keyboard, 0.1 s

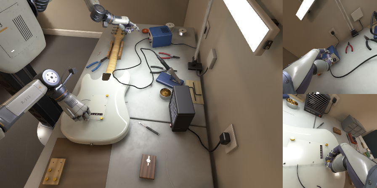R -257 635 364, 1 100 1, 84 0 -54, 2, tips 14 37 125, 24 54 125, 6 55 126, -10 43 56, -22 42 51. L -79 578 938, 36 93 9, -90 37 -22, 0, tips 33 -78 94, 29 -110 121, 5 -40 64, -10 -37 59, -22 -37 54. Base. Camera 716, 0 79 61, 100 0 0

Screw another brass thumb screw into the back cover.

R> e12 x2
